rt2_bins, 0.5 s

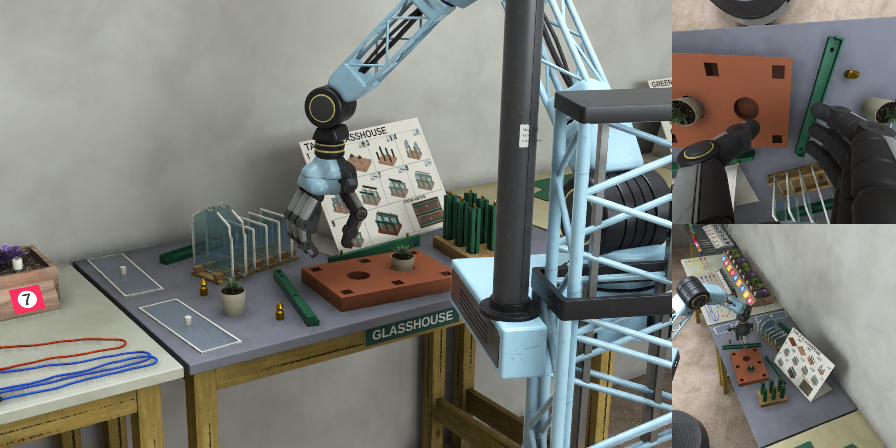R 546 396 120, -1 3 -100, -30 95 4, 66, tips 0 -45 176, 30 43 178, 0 44 178, -30 43 178. Base. Camera -1418 648 792, 94 -13 -31, -14 -99 -1

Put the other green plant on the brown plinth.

0 98 215 128 127 128 126 144 128 128 128 128 128 128 128 128 128 128 128 128 128 128 128
